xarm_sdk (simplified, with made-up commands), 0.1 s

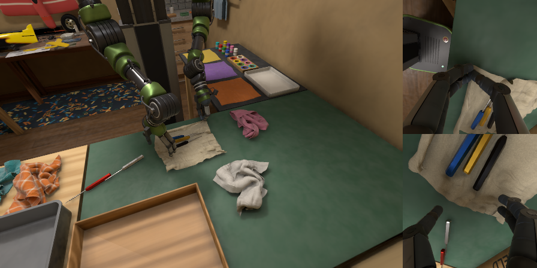R 451 -82 46, 0 0 -100, 75 67 0, 102, tips 0 -60 145, 12 59 147, -12 59 146. L 315 158 25, 9 0 -100, 98 17 9, 0, tips 0 5 146, 12 -2 147, -12 -3 147. Base. Camera 986 -65 600, -68 21 -70, 32 95 -4
right.set_servo_cartesian([451.2, -81.6, 45.8, -180.0, 0.0, 131.8])
right.set_gripper_position(687)
right.move_thumb(0.0, -59.9, 145.5)
right.move_index(11.5, 59.1, 146.6)
right.move_middle(-11.5, 59.3, 146.5)
left.set_servo_cartesian([314.6, 157.7, 25.1, 174.9, 1.0, 99.7])
left.set_gripper_position(0)
left.move_thumb(0.0, 5.0, 145.6)
left.move_index(11.5, -2.0, 146.9)
left.move_middle(-11.5, -3.4, 147.2)
base.move(0.0, 0.0, 0.0)

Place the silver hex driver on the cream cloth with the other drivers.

right.set_servo_cartesian([456.2, -95.2, 45.2, -179.9, -0.1, 120.8])
right.set_gripper_position(689)
right.move_thumb(0.0, -60.4, 144.8)
right.move_index(11.5, 59.1, 146.2)
right.move_middle(-11.5, 59.4, 146.9)
left.set_servo_cartesian([314.6, 157.8, 25.1, 174.8, 1.0, 99.7])
left.move_thumb(0.0, -22.9, 127.4)
left.move_index(11.5, 20.0, 134.1)
left.move_middle(-11.5, 19.3, 134.4)
base.move(0.0, 0.1, 0.0)
